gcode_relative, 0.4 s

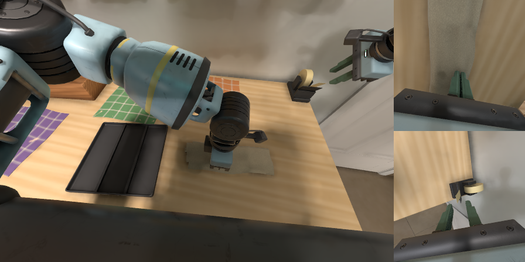R 652 -406 165, 50 0 -87, 87 -3 50, 30. L 383 -43 24, -1 -1 -100, -100 10 1, 2. Base. Head 5 55. Camera 207 6 432, 57 5 -82, 9 -100 0

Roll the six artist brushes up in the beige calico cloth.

T2 G91 G1 X5.0 Y-0.5 Z-0.1 A0.0 B0.0 C0.0 S6.2
